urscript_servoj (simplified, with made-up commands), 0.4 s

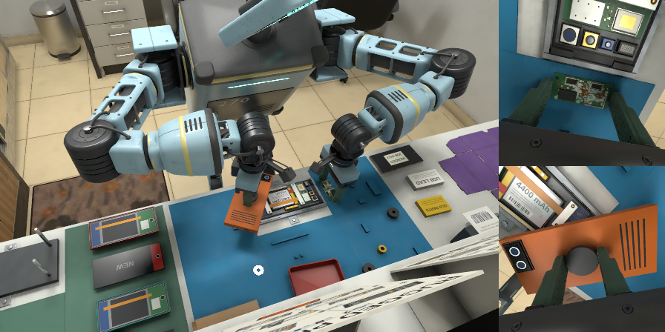R joints 129 31 -87 116 99 -93 27, 427 -98 76, -1 0 -100, 85 -53 0, 36. L joints 135 38 -106 122 96 -77 -7, 421 139 12, -1 -1 -100, -100 -3 1, 69. Torso joints 343. Base. Camera 882 -269 770, -60 22 -77, 30 95 4
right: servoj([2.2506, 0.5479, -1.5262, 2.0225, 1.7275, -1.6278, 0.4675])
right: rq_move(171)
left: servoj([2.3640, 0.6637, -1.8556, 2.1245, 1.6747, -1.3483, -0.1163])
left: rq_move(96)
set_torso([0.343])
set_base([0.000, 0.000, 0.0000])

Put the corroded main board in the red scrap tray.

right: servoj([2.2733, 0.4564, -1.5511, 1.9730, 1.7409, -1.6012, 0.8026])
right: rq_move(255)
left: servoj([2.3630, 0.6668, -1.8567, 2.1294, 1.6712, -1.3461, -0.1145])
left: rq_move(118)
set_base([0.000, 0.000, -0.0002])
